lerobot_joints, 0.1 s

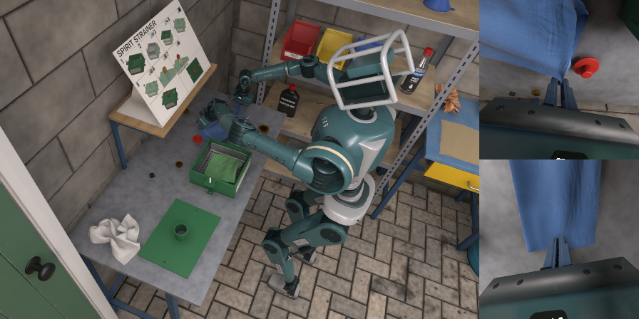R joints 80 27 -105 56 -80 64 -68, 591 -212 15, 3 11 -99, 100 8 4, 3. L joints 87 -1 -121 48 86 -45 51, 663 12 54, 46 -7 -88, 14 99 0, 8. Torso joints 406. Base. Camera -6 985 1228, 27 -59 -76, -86 -51 9
{"right_j1.pos": 80.4, "right_j2.pos": 27.2, "right_j3.pos": -105.5, "right_j4.pos": 55.8, "right_j5.pos": -80.4, "right_j6.pos": 64.2, "right_j7.pos": -68.1, "right_grip.pos": 3, "left_j1.pos": 87.2, "left_j2.pos": -0.5, "left_j3.pos": -120.7, "left_j4.pos": 48.2, "left_j5.pos": 86.2, "left_j6.pos": -45.0, "left_j7.pos": 50.6, "left_grip.pos": 8, "t1.pos": 405.6, "forward.pos": 0.0, "left.pos": 0.0, "turn_left.pos": 0.0}

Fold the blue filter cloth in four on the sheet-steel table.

{"right_j1.pos": 80.2, "right_j2.pos": 27.2, "right_j3.pos": -105.5, "right_j4.pos": 55.6, "right_j5.pos": -80.4, "right_j6.pos": 64.0, "right_j7.pos": -68.3, "right_grip.pos": 6, "left_j1.pos": 88.0, "left_j2.pos": 0.1, "left_j3.pos": -121.0, "left_j4.pos": 49.0, "left_j5.pos": 86.9, "left_j6.pos": -45.1, "left_j7.pos": 50.4, "left_grip.pos": 0, "t1.pos": 404.9, "forward.pos": 0.0, "left.pos": 0.0, "turn_left.pos": 0.0}
